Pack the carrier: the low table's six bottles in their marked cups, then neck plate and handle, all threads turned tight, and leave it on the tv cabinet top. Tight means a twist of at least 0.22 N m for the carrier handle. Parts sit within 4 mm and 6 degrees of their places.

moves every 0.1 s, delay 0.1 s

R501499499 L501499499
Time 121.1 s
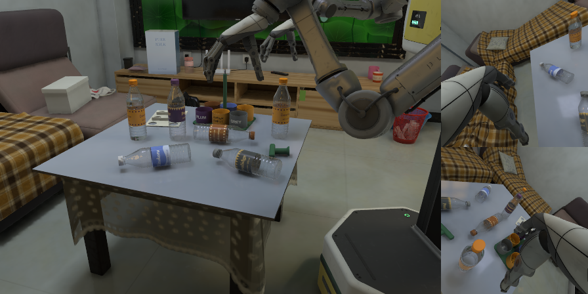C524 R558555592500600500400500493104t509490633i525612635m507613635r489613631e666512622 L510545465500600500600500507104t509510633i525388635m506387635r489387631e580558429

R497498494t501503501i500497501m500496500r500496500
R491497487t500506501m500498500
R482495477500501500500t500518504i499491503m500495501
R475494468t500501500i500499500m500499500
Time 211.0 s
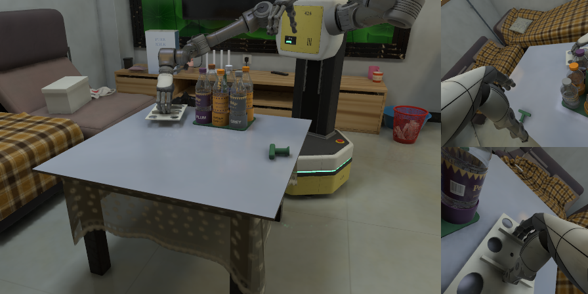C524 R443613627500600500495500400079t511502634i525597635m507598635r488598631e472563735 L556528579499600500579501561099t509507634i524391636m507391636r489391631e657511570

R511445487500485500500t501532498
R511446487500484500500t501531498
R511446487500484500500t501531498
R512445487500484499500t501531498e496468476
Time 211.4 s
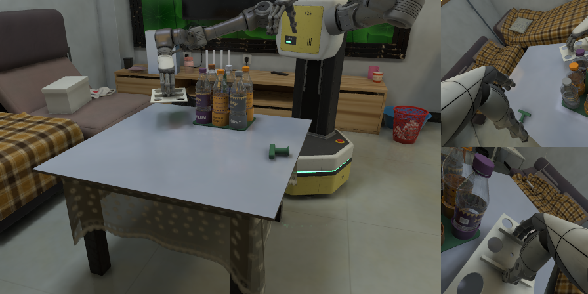C524 R447589621499600500519500402079t511502634i525598635m507598635r488598631e468549728 L556529579499600500579501561099t509507634i524391636m507391636r489391631e656511569

R512445487500484499500t501531498
R512446488500484500500t501531498
R512447488500484500500t501531498
R514449488500484500500t501531498
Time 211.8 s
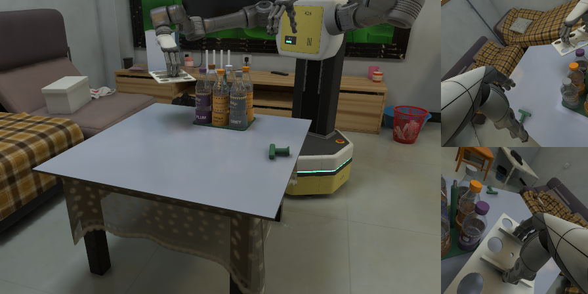C524 R451570616499600500539500408079t511502634i525598635m507598635r488598631e467539720 L556529579499600499579501561099t509507634i524391636m507391636r489391631e656511569

R516451489500484500500t501531498
R522458491500485500500t501531498
R527465494500485500500t501531498
R535475497501484500500t501531498
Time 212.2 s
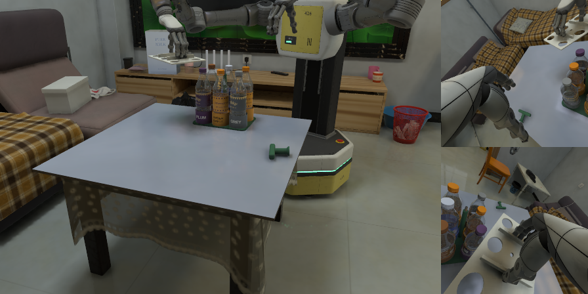C524 R460550611499600500561500420079t511502634i525598635m507598635r488598631e469527708 L556529579499600500579501561099t509507634i524391636m507391636r489391631e656511569

R540482499501484500500t501531498
R546491502500485499500t501531498
R550499506500485499500t501531498e502506496
R551506510500484499500t501531498e501510499
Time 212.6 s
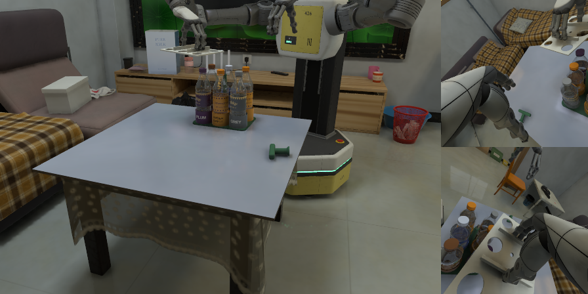C524 R479546612499600500577501436079t511502634i525598635m507598635r488598631e470527705 L556529578499600500579501561099t509507634i524391636m507391636r489391631e657511569

R549510513500484500500t501531498e501512499
R548516516500484499500t501531498e501517500
R545518517500485499500t501531498e501518502
R538522518501487499500t501531498e501518503
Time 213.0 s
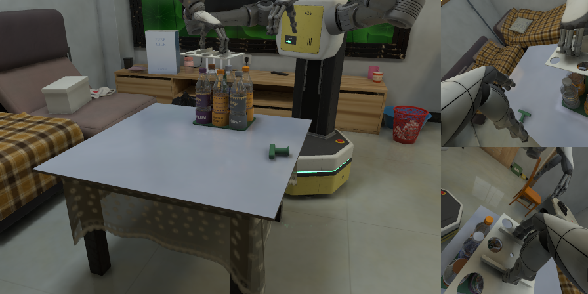C524 R498551617499600499589501455079t511502634i525598635m507598635r488598631e470532706 L556529578499600500579501561099t509507634i524391636m507391636r489391631e657511569

R529525516501490499500t501531498
R517523510500494499500t500531498
R508519505500497499500t500531498
R502510502t500531498
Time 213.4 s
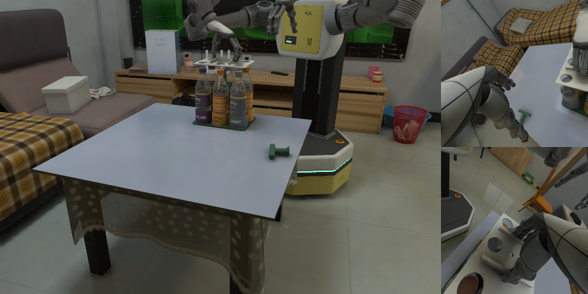C524 R506560621499600500593501464079t511502634i525598635m507598635r488598631e470537708 L556529578499600500579501561099t509507634i524391636m507391636r489391631e657511569

R501503501t500531498
Rt500531498
Rt500531498r501494501
R500499501t500531498
R498501501499501500500t500531498
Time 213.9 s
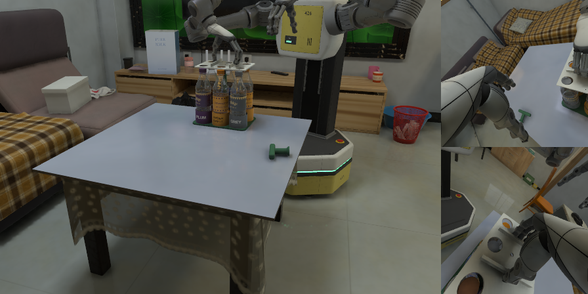C524 R506562621500600500594500465079t511502634i525597635m507598635r489598631e471539708 L556529578499600500579501561099t509507634i524391636m507391636r489391631e657511569

R497503500498503500500t500531498r500496500
R498504501t500531498
R500504501t500531498
R501504501t500531498
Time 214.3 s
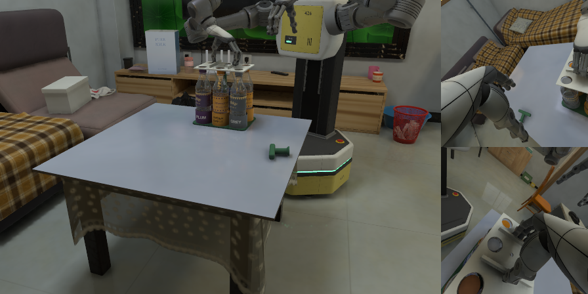C524 R505564621500600499593500462079t511502634i525597635m507598635r489598631e470541710 L556529579499600500579501561099t509507634i524391636m507391636r489391631e657511569

R501505501t500531498
R500505501t500531498
R500505501t500531498
R500505501t500531498
